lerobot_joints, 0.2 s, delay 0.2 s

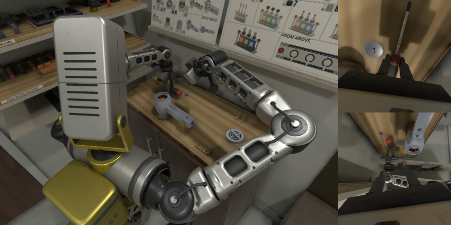R joints 115 36 -91 100 -69 48 -21, 483 19 257, 34 72 -61, -94 18 -30, 52. L joints 107 20 -121 50 122 -80 100, 599 197 59, 2 -6 -100, 98 -22 3, 26. Torso joints 267. Base. Camera -110 -346 683, 58 47 -67, 56 -82 -9
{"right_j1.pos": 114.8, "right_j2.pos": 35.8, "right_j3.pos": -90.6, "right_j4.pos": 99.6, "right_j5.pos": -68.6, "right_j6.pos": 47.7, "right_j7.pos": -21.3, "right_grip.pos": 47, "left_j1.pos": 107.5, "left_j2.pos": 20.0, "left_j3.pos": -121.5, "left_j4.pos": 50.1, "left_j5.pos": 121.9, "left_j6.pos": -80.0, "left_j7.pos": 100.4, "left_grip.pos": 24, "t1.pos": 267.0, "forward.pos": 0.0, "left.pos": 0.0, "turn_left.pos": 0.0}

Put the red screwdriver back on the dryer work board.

{"right_j1.pos": 114.7, "right_j2.pos": 35.8, "right_j3.pos": -90.6, "right_j4.pos": 99.6, "right_j5.pos": -68.6, "right_j6.pos": 47.7, "right_j7.pos": -21.4, "right_grip.pos": 47, "left_j1.pos": 104.1, "left_j2.pos": 17.4, "left_j3.pos": -122.5, "left_j4.pos": 45.3, "left_j5.pos": 119.8, "left_j6.pos": -80.3, "left_j7.pos": 99.9, "left_grip.pos": 15, "t1.pos": 267.0, "forward.pos": 0.0, "left.pos": 0.0, "turn_left.pos": 0.0}
